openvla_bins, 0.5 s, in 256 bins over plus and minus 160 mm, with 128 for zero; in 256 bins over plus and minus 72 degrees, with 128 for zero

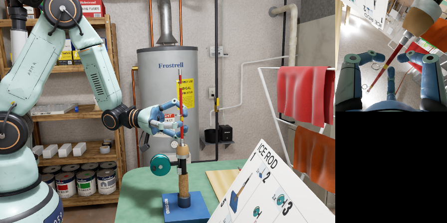R 51 31 701, 88 5 -47, 47 -18 87, 30, tips 0 -23 133, 20 12 132, -20 11 133. Base. Camera 1319, -4 -98 -19

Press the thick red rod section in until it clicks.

126 128 127 128 127 128 26 128 132 127 124 126 127 132 126 127 128 128 128
